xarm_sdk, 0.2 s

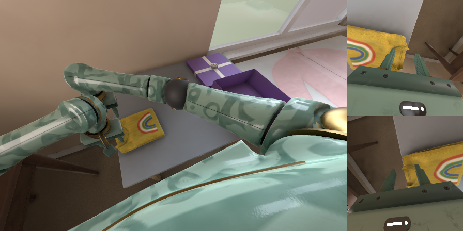R 501 114 96, -1 8 -100, -1 -100 -8, 50. L 374 119 95, 4 9 -100, 1 100 9, 50. Base. Head -25 58. Camera 139 -29 533, 48 -22 -85, -42 -91 0
right.set_servo_cartesian([501.4, 114.3, 95.5, -175.3, 0.5, -0.3])
right.set_gripper_position(390)
left.set_servo_cartesian([374.1, 119.2, 94.9, 174.9, 2.4, 179.5])
left.set_gripper_position(389)
base.move(0.0, 0.0, 0.0)
head.move(-24.9, 57.9)

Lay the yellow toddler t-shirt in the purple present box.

right.set_servo_cartesian([501.8, 102.4, 96.0, -175.3, 0.5, -0.3])
right.set_gripper_position(336)
left.set_servo_cartesian([372.7, 105.9, 95.4, 174.9, 2.4, 179.5])
left.set_gripper_position(335)
base.move(0.0, -0.1, 0.0)
